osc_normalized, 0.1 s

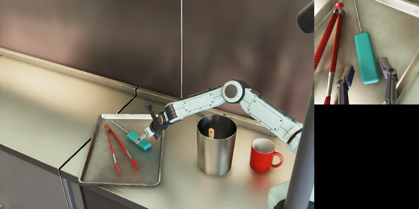R 547 276 50, 59 21 -78, 34 -94 0, 47. Camera -482 628 975, 75 -30 -58, -40 -92 -4

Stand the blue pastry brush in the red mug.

[-0.072, -0.045, 0.104, -0.035, 0.046, 0.015, -0.01]
